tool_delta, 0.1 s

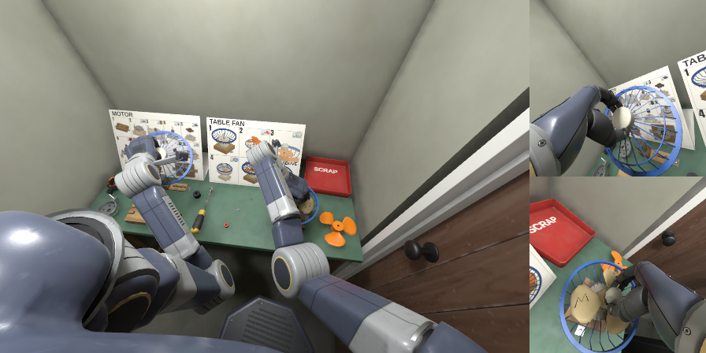R 106 591 377, 0 100 0, 98 0 -19, 29, tips 15 23 124, 24 67 126, 6 68 126, -10 40 66, -22 39 59. L -358 449 455, -20 84 50, 42 54 -73, 38, tips 16 -20 124, 25 -73 125, 7 -72 126, -10 -43 56, -22 -42 51. Base. Camera 740, 0 78 63, 100 0 0

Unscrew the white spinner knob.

R500499501500500495485t501509498i499495498m500496498r500500499l500500499 L500500500500500500485t506457483i496523494m499521492r500500500l501500500 B500500500
